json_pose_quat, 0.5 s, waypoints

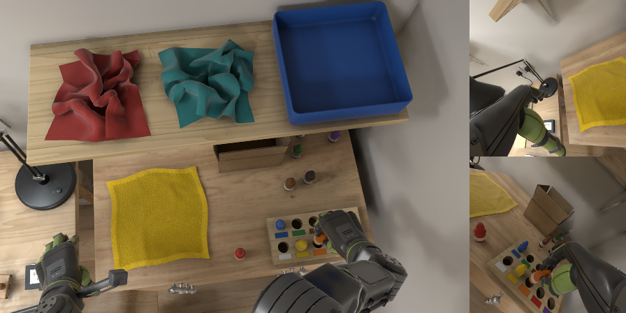R 286 -571 113, 3 1 -100, 98 -19 3, 8, tips 15 32 124, 25 54 126, 7 57 125, -10 43 56, -22 42 51. L 483 -94 178, 0 0 -100, -100 0 0, 96, tips 15 12 123, 21 -106 124, 4 -106 125, -13 -107 122, -28 -104 102. Base. Camera 283 -323 1044, 27 -17 -95, -50 -86 1
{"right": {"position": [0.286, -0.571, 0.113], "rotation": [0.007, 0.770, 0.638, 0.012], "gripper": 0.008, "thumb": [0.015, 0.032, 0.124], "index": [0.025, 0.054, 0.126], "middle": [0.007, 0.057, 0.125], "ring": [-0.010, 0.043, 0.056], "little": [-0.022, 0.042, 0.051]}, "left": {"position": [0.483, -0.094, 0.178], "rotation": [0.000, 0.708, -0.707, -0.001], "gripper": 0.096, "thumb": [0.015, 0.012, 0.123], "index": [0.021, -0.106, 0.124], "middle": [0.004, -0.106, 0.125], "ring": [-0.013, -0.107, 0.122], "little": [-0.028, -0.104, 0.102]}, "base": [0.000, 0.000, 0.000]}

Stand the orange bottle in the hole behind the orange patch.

{"right": {"position": [0.279, -0.570, 0.107], "rotation": [0.006, 0.769, 0.639, 0.012], "gripper": 0.000, "thumb": [0.018, 0.046, 0.121], "index": [0.022, 0.044, 0.122], "middle": [0.006, 0.051, 0.122]}}
